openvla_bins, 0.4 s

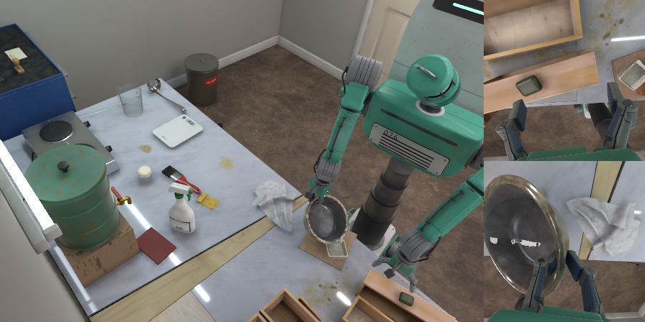R 285 160 1491, -11 65 76, -57 -66 49, 6. L 511 394 1267, -4 69 72, -76 -49 42, 116. Base. Camera 1330, 5 -69 -72

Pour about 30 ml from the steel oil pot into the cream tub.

128 128 128 129 127 129 1 128 128 128 128 128 128 255 128 128 128
